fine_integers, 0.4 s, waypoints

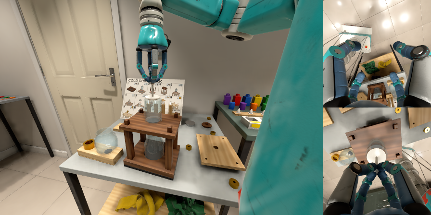R 371 -308 307, 0 2 -100, -81 58 1, 6, tips 0 -10 122, 9 0 123, 0 10 123, -11 0 123. L 307 320 378, 0 0 -100, 63 77 0, 77, tips 0 45 123, 45 0 123, 0 -46 123, -46 0 123. Base. Head -50 20. Camera 137 -71 335, 61 -72 -34, -77 -64 0
37070,-30807,30684,-14299,27936,269,611,0,-976,12208,880,0,12255,0,974,12259,-1069,0,12251,30694,31955,37831,10548,29538,10,7749,0,4536,12269,4504,0,12268,0,-4553,12281,-4605,0,12333,0,0,0,-8712,3481

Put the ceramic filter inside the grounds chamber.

37136,-30879,29706,-14321,28014,235,0,0,1197,10647,-2240,0,9641,100,-2223,9560,2031,100,9654,30705,31957,37827,10546,29536,11,7774,0,4528,12272,4526,0,12253,0,-4615,12275,-4596,0,12340,-2,-1,2,-8705,3483
